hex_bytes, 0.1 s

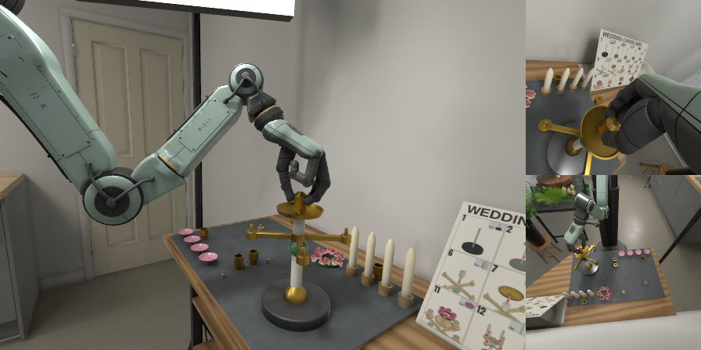R 85 145 576, 0 100 1, 94 0 -35, 22, tips 20 35 148, 31 75 150, 8 77 150, -13 49 71. Base. Camera 1277, 0 18 98, 100 -3 0

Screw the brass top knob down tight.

7FD7F97FB7FD80392CEFF7F97DA80D80881681080381F813800800800800800800
